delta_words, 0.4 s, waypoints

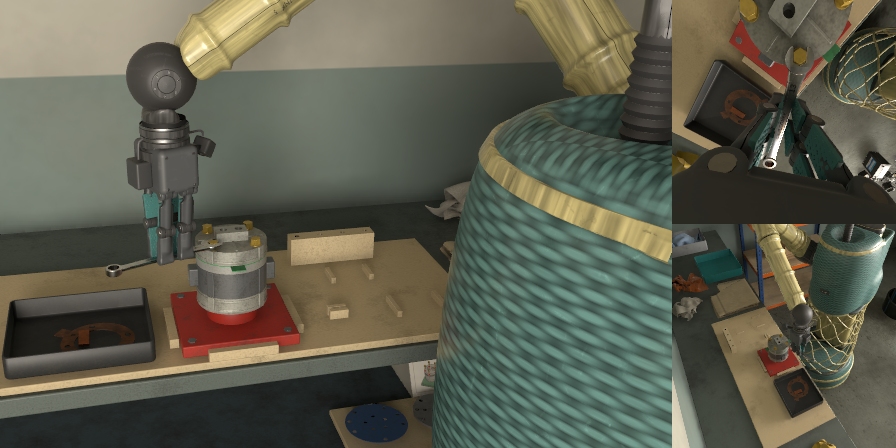R -210 463 1015, 1 100 -1, 62 -1 -79, 14. Base. Camera 642, 1 38 92, 100 -3 0

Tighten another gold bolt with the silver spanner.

R left 10 away 19 tipaway 1 cw 15 tipleft 1 close 14 B500500500
